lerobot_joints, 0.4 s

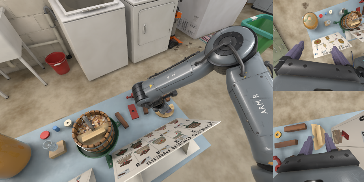R joints 111 24 -142 105 -78 0 73, 453 -353 88, 0 -58 -82, -100 0 0, 41. L joints 168 6 135 78 77 73 3, 434 442 563, 18 -11 -98, -48 -88 1, 94. Torso joints 641. Base. Head -29 53. Camera 225 -35 706, 53 -29 -80, -48 -88 0
{"right_j1.pos": 111.4, "right_j2.pos": 23.8, "right_j3.pos": -141.7, "right_j4.pos": 105.0, "right_j5.pos": -78.5, "right_j6.pos": -0.5, "right_j7.pos": 73.0, "right_grip.pos": 44, "left_j1.pos": 168.3, "left_j2.pos": 6.3, "left_j3.pos": 134.7, "left_j4.pos": 78.4, "left_j5.pos": 76.7, "left_j6.pos": 73.5, "left_j7.pos": 2.8, "left_grip.pos": 100, "t1.pos": 640.7, "forward.pos": 0.0, "left.pos": 0.0, "turn_left.pos": 0.0, "pan.pos": -28.6, "tilt.pos": 53.0}

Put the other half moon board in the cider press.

{"right_j1.pos": 108.8, "right_j2.pos": 23.0, "right_j3.pos": -143.7, "right_j4.pos": 103.0, "right_j5.pos": -75.8, "right_j6.pos": -2.1, "right_j7.pos": 72.9, "right_grip.pos": 44, "left_j1.pos": 168.4, "left_j2.pos": 6.5, "left_j3.pos": 135.0, "left_j4.pos": 78.2, "left_j5.pos": 76.7, "left_j6.pos": 73.8, "left_j7.pos": 3.1, "left_grip.pos": 100, "t1.pos": 639.8, "forward.pos": 0.0, "left.pos": -0.2, "turn_left.pos": 0.0, "pan.pos": -28.5, "tilt.pos": 53.0}
